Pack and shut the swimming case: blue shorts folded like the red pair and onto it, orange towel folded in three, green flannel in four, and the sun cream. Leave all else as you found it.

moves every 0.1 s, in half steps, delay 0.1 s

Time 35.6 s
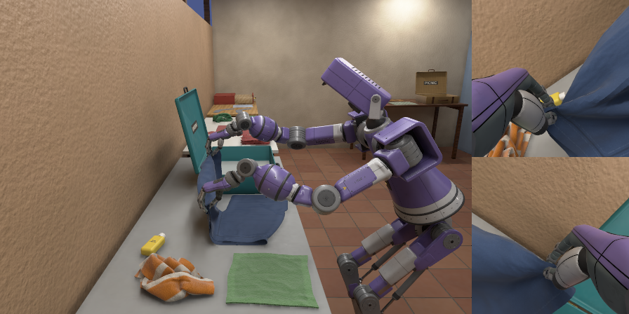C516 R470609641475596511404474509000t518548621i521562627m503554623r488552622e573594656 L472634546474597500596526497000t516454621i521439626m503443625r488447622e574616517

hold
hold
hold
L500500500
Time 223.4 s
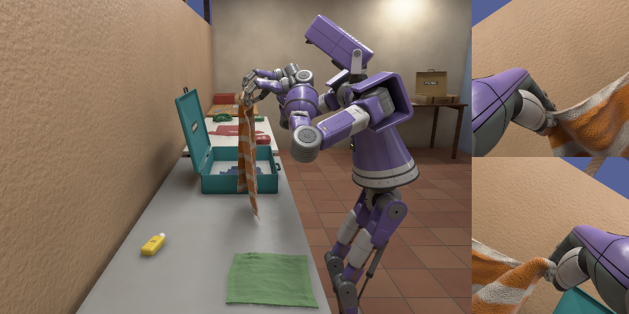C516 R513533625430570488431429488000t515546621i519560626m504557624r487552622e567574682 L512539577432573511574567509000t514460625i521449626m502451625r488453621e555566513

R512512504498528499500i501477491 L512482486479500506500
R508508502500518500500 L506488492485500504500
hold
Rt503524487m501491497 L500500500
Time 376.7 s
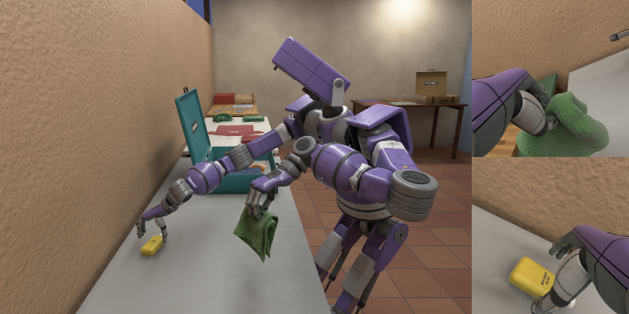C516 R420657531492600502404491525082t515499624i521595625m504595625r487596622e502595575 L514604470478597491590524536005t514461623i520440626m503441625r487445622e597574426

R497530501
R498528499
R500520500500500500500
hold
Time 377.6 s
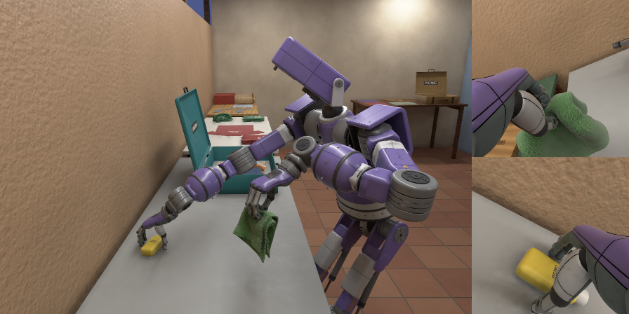C516 R420664531493600502403493525077t515501624i521592625m504593625r487593622e504596569 L514604470478597491590524536005t514461623i520440626m503441625r487445622e597574426

Rt500504500i500498500m500498500r500499500
Rt500508500i499494500m500496500r500495500
Rt500504500i500496500r500497500
Rt500504500i500498500r500496500
Rt500499500i500499500m500497500
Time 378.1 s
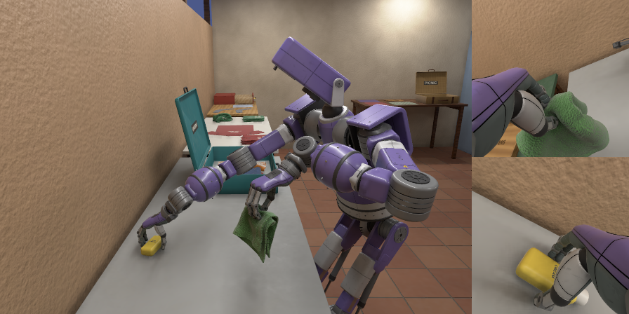C516 R420664531493600502403493525065t515508624i521587625m504589625r487589622e504596569 L514604470478597491590524536005t514461623i520440626m503441625r487445622e597574426

Rt500502500i500496500m500496500r500496500
Rt500502500m500495500r500496500
Rt500504500i500499500m499500500
Rt500501500i500499500m499499500r500499500
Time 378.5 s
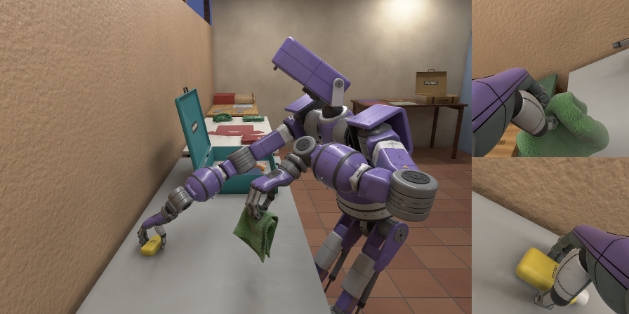C516 R420664531493600502403493525059t515510624i521584625m504585625r487584622e504596569 L514604470478597491590524536005t514461623i520440626m503441625r487445622e597574426

Rt500504500i500495500m500495500r500496500
Rm500495500
Rt499500500i500499500m500499500
Rt500506500i500497500m500499500
Rt500501500i500499500r500499500
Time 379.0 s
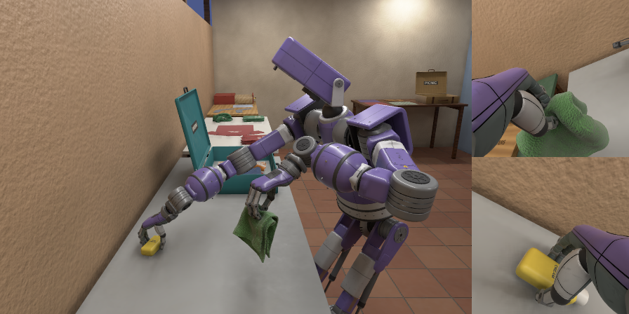C516 R420664531493600502403493525052t515513624i521580625m504581625r487581622e504596569 L514604470478597491590524536005t514461623i520440626m503441625r487445622e597574426

Rt500504500i500495500m500495500r500495500
Rt500499500i500499500
Rt500501500m500501500r500495500
Rt501509499i500497499m500501500r500499500
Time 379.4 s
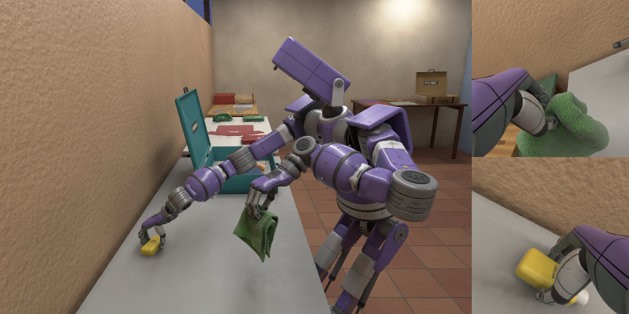C516 R420664531493600502403493525048t515515624i521578626m504578625r487577622e504596569 L514604470478597491590524536005t514461623i520440626m503441625r487445622e597574426

Rt501516498i500492499m500498500r500497499
Rt501518497i500491499m500496499
Rt500516497i500490499r500496499
Rt500517497i500488498m500495499
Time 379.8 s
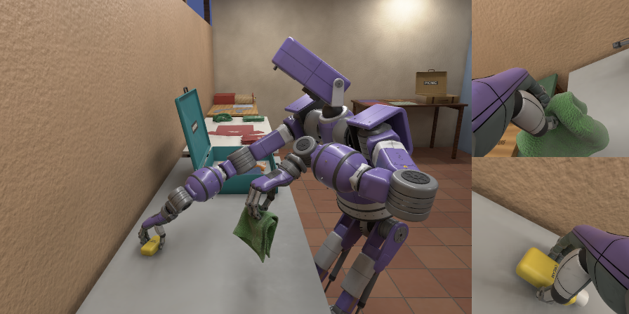C516 R420664531493600502403493525045t516517624i521578625m504578625r487576622e504596569 L514604470478597491590524536005t514461623i520440626m503441625r487445622e597574426

hold
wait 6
R502486501
R502474501
R502468501
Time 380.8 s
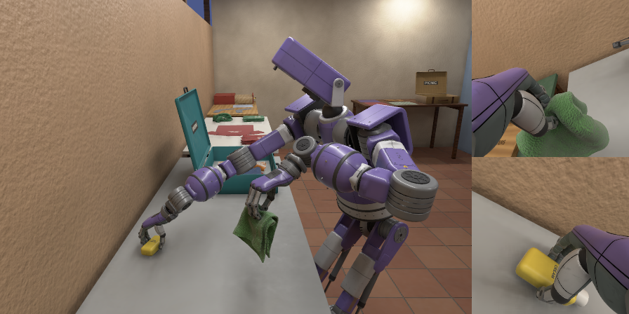C516 R420663531493600502403493525045t516517624i521577625m504577625r487576622e504596571 L514604470478597491590524536005t514461623i520440626m503441625r487445622e597574426

R503468499
R504464500500494500500 L500500500
R511460501500488500500e485492548 L499500502
R524458505500486500500 L496500505
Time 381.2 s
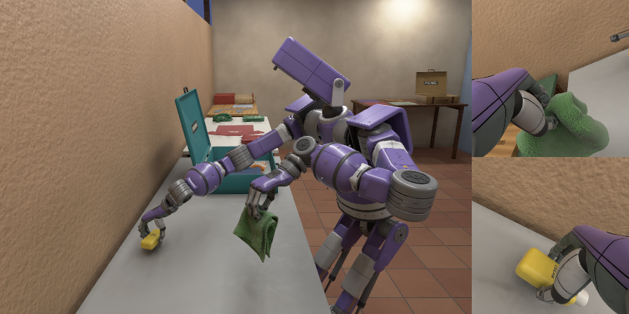C516 R421656531493600502403492523045t516517624i521577625m504577625r487576622e502595577 L514604470478597491590524536005t514461623i520440626m503441625r487445622e597574426

R537454507499486502500 L493500505
R545452509499486502500 L492498507
R547454510502486501500 L492498507
R547456508502486501500 L492498507
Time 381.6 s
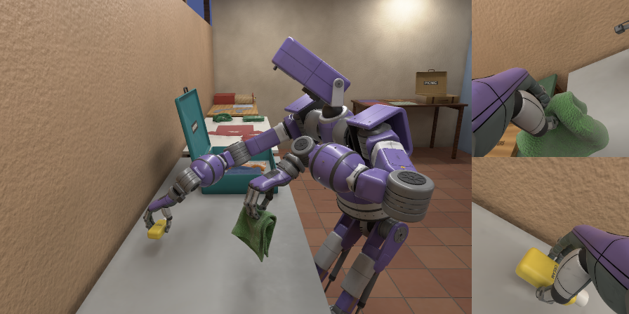C516 R428646532491600501401491513045t516517624i521577625m504577625r487576622e500595591 L513604471478597491590524536005t514461623i520440626m503441625r487445622e595575427

R547458508500488500500 L493500505
R547460508500488500500e500488545 L492500507
R550462507500486500500e499486542 L492500507
R554462509500484500500e503488544 L490500506
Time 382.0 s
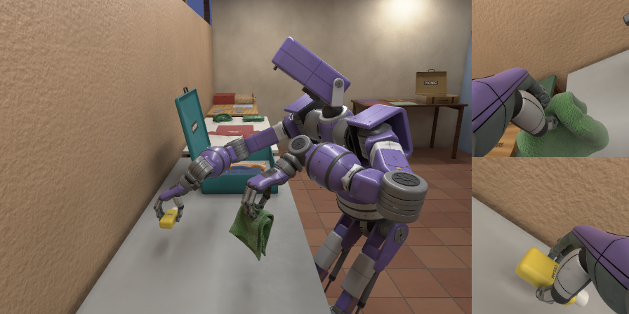C516 R438637534490599500401490503045t516517624i521577625m504577625r487576622e500593602 L511604473478597491590524536005t514461623i520440626m503441625r487445622e592575427

R558464509500482500500e506492543 L490500506
R561464508499482502500e506490543 L491498509501500498500
R563466509499480502500 L492500507
R567466509500478500500t499517497r501497500 L490500506501500498500
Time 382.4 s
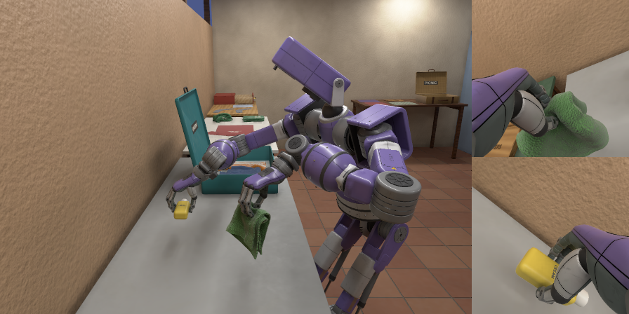C516 R451629536488599499401488491045t516517624i521577625m504577625r487576622e501591612 L509604474478597491590523536005t514461623i520440626m503441625r487445622e588576428

R568470507500478500500 L492498507
R570472508500480500500 L492498507501500498500
R570474508500480500500 L492500507
R572476508499480502500e509488531 L490500506501500498500
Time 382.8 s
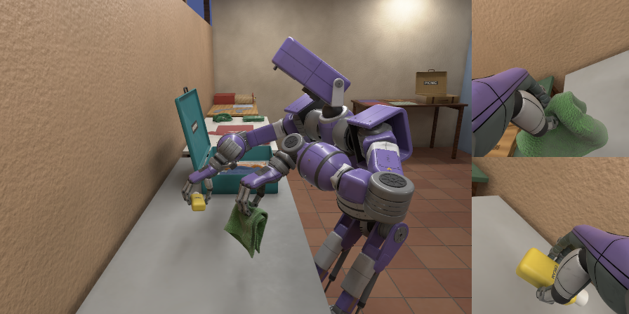C516 R463623537488599497404487477045t515517624i521577625m504577625r488576622e503590620 L508604476479597492591522536005t514461623i520440626m503441625r487445622e585576429

R565480508499482502500e507488526 L493500505
R543488503500488500500e504492515 Lt504473487
L499500502
hold
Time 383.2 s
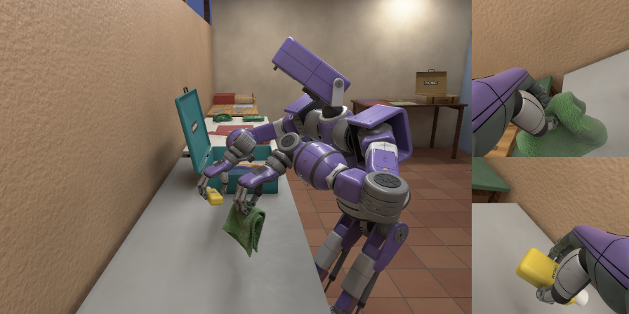C516 R478619539487599495408486463045t515517624i521577625m504577625r488576622e505588625 L506604477481598492591521536005t514461623i520440626m503441625r487445622e583577430

hold
hold
hold
R500498500
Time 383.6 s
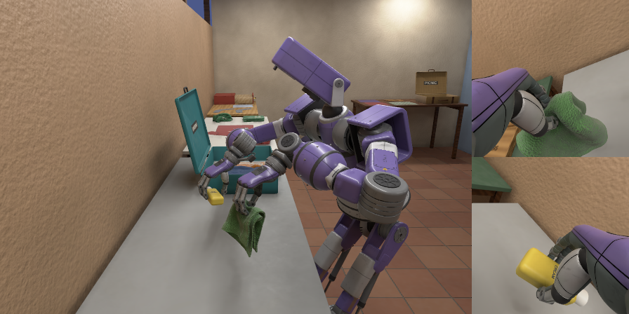C516 R478619539487599495408486463045t515517624i521577625m504577625r488576622e505588625 L506604477480598492591521536005t514461623i520440626m503441625r487445622e583577430

hold
R500498500 L502500501
hold
hold
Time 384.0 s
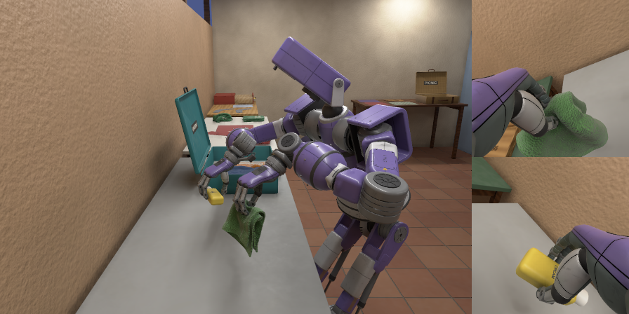C516 R478619539487599495408486463045t515517624i521577625m504577625r488576622e505588625 L506604477480598492591521536005t514461623i520440626m503441625r487445622e583577430

Rt501518497i499490499r500496499
hold
B499499500
B499497499
